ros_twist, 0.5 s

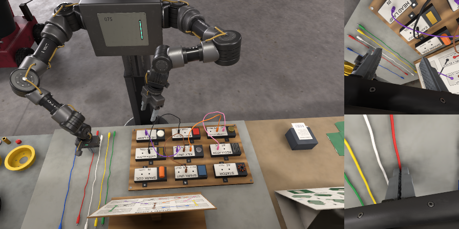R 497 -223 12, 0 0 -100, 4 -100 0, 2. L 459 99 279, 20 -28 -94, 82 57 0, 70. Base. Camera 1059 180 1032, -61 3 -79, 5 100 0

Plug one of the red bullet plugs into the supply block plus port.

right_twist: {linear: {x: -0.002, y: -0.001, z: 0.195}, angular: {x: 0.00, y: -0.01, z: 0.17}}
right_gripper: {position: 0.000}
left_twist: {linear: {x: -0.005, y: -0.136, z: -0.065}, angular: {x: -0.10, y: -0.09, z: 0.30}}
left_gripper: {position: 0.070}
cmd_vel: {linear: {x: 0.000, y: 0.000}, angular: {z: 0.000}}
